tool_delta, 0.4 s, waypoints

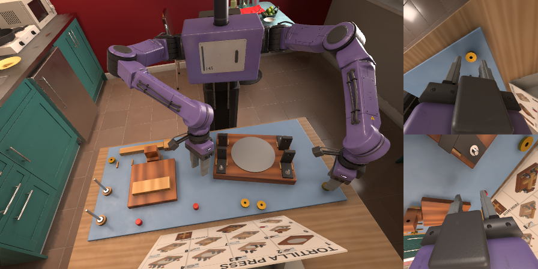R -61 601 364, -6 96 -29, 65 -18 -74, 44. L 386 646 316, 0 100 1, -54 0 -84, 44. Base. Camera 709, -7 76 65, 100 9 0

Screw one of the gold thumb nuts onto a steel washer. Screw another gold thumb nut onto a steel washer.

R543597528477495416500 L500500504500500500500 B500500500
